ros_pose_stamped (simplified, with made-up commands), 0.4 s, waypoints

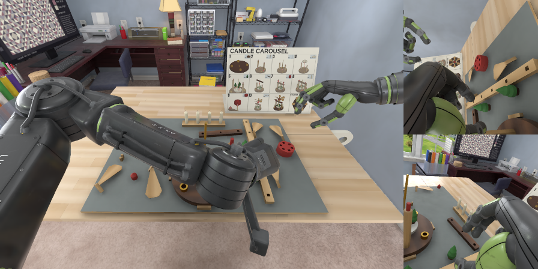R 473 -278 233, -3 53 -85, 70 62 36, 36, tips 15 21 124, 24 72 126, 6 72 125, -10 40 66, -21 39 59. L 374 -119 148, 57 9 -82, -33 94 -12, 19, tips 15 -23 125, 15 -70 125, 7 -44 74, -10 -40 66, -21 -39 59. Base. Head 0 42. Camera 106 -3 499, 74 0 -67, 0 -100 0
right_pose: {position: {x: 0.4734, y: -0.2776, z: 0.2331}, orientation: {x: -0.358, y: -0.892, z: -0.250, w: 0.118}}
right_gripper: {position: 0.0364}
right_thumb: {thumb_x: 0.0147, thumb_y: 0.0208, thumb_z: 0.1244}
right_index: {index_x: 0.0242, index_y: 0.0721, index_z: 0.1260}
right_middle: {middle_x: 0.0062, middle_y: 0.0723, middle_z: 0.1249}
right_ring: {ring_x: -0.0098, ring_y: 0.0403, ring_z: 0.0658}
right_little: {little_x: -0.0211, little_y: 0.0389, little_z: 0.0595}
left_pose: {position: {x: 0.3736, y: -0.1187, z: 0.1479}, orientation: {x: -0.176, y: 0.937, z: -0.008, w: 0.301}}
left_gripper: {position: 0.0188}
left_thumb: {thumb_x: 0.0148, thumb_y: -0.0231, thumb_z: 0.1246}
left_index: {index_x: 0.0153, index_y: -0.0701, index_z: 0.1255}
left_middle: {middle_x: 0.0066, middle_y: -0.0438, middle_z: 0.0741}
left_ring: {ring_x: -0.0098, ring_y: -0.0401, ring_z: 0.0664}
left_little: {little_x: -0.0209, little_y: -0.0395, little_z: 0.0591}
base: {forward: 0.0000, left: 0.0000, turn_left: 0.000}
head: {pan: 0.002, tilt: 0.730}

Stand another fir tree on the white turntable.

right_pose: {position: {x: 0.4716, y: -0.2879, z: 0.2378}, orientation: {x: -0.370, y: -0.884, z: -0.258, w: 0.123}}
right_gripper: {position: 0.0368}
right_thumb: {thumb_x: 0.0147, thumb_y: 0.0209, thumb_z: 0.1244}
right_index: {index_x: 0.0242, index_y: 0.0728, index_z: 0.1255}
right_ring: {ring_x: -0.0099, ring_y: 0.0405, ring_z: 0.0658}
right_little: {little_x: -0.0213, little_y: 0.0396, little_z: 0.0591}
left_pose: {position: {x: 0.3874, y: -0.1740, z: 0.0857}, orientation: {x: -0.128, y: 0.918, z: 0.040, w: 0.373}}
left_gripper: {position: 0.0187}
left_thumb: {thumb_x: 0.0149, thumb_y: -0.0231, thumb_z: 0.1241}
left_index: {index_x: 0.0153, index_y: -0.0699, index_z: 0.1248}
left_middle: {middle_x: 0.0066, middle_y: -0.0438, middle_z: 0.0743}
left_ring: {ring_x: -0.0098, ring_y: -0.0402, ring_z: 0.0669}
left_little: {little_x: -0.0208, little_y: -0.0395, little_z: 0.0601}
base: {forward: -0.0001, left: 0.0002, turn_left: 0.000}
